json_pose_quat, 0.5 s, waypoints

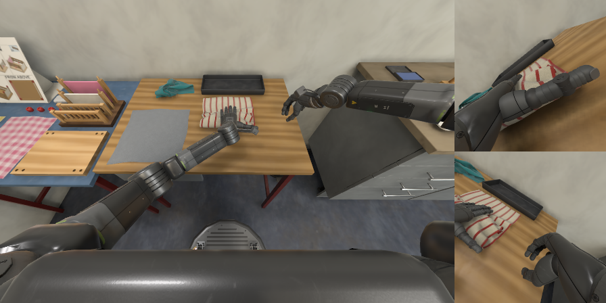R 570 -259 893, -2 20 -98, 100 9 0, 22, tips 15 28 124, 24 65 125, 7 65 126, -10 40 66, -21 39 59. L 618 -29 769, 35 -4 -94, -94 0 -35, 96, tips 123 -8 36, 26 -144 96, 5 -152 103, -17 -144 99, -40 -123 85. Base. Head 0 54. Camera 89 -2 1358, 54 0 -84, 0 -100 0
{"right": {"position": [0.570, -0.259, 0.893], "rotation": [0.077, -0.670, -0.735, -0.069], "gripper": 0.022, "thumb": [0.015, 0.028, 0.124], "index": [0.024, 0.065, 0.125], "middle": [0.007, 0.065, 0.126], "ring": [-0.010, 0.040, 0.066], "little": [-0.021, 0.039, 0.059]}, "left": {"position": [0.618, -0.029, 0.769], "rotation": [0.111, -0.694, 0.698, -0.138], "gripper": 0.096, "thumb": [0.123, -0.008, 0.036], "index": [0.026, -0.144, 0.096], "middle": [0.005, -0.152, 0.103], "ring": [-0.017, -0.144, 0.099], "little": [-0.040, -0.123, 0.085]}, "base": [0.000, 0.000, 0.000], "head": [0.000, 0.949]}

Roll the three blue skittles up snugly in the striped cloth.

{"right": {"rotation": [0.078, -0.672, -0.734, -0.069], "gripper": 0.023, "middle": [0.006, 0.065, 0.125], "ring": [-0.010, 0.040, 0.065], "little": [-0.021, 0.039, 0.058]}, "left": {"position": [0.628, -0.029, 0.769], "rotation": [0.109, -0.694, 0.698, -0.138], "thumb": [0.123, -0.008, 0.035], "index": [0.027, -0.144, 0.097], "middle": [0.004, -0.153, 0.102], "ring": [-0.018, -0.145, 0.097]}}
